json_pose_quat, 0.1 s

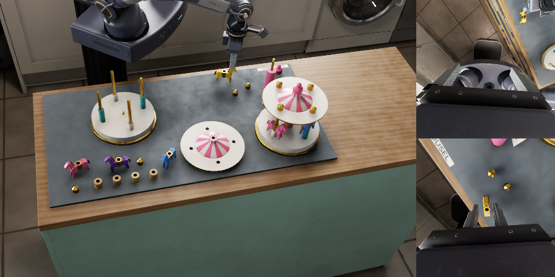R 487 -140 104, 0 0 -100, 29 -96 0, 30. L 304 55 423, 0 0 -100, 0 -100 0, 110. Base. Camera 919 -1418 1276, -24 60 -76, 90 42 6
{"right": {"position": [0.487, -0.140, 0.104], "rotation": [0.001, 0.989, 0.146, -0.001], "gripper": 0.030}, "left": {"position": [0.304, 0.055, 0.423], "rotation": [0.000, -1.000, 0.000, 0.001], "gripper": 0.110}, "base": [0.000, 0.000, 0.000]}

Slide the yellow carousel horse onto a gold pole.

{"right": {"position": [0.488, -0.140, 0.096]}}
